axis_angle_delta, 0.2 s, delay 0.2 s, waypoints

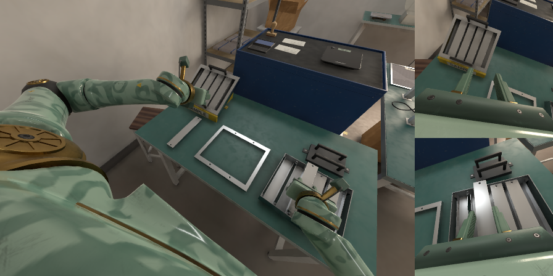R 490 -127 74, 78 -5 -63, -7 -100 -1, 37. L 524 336 229, 80 13 -58, 16 -99 0, 46. Base. Head 35 52. Camera 145 43 573, 50 35 -79, 57 -82 0

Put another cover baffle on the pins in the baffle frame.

right position: 0.1 0.0 -0.7; rotation: 0.16 -0.77 0.61 0.2; gripper: 2.8
left position: 0.0 0.0 0.0; rotation: -0.68 -0.60 0.43 0.3; gripper: 4.6
base: 0.0 0.0 0.0
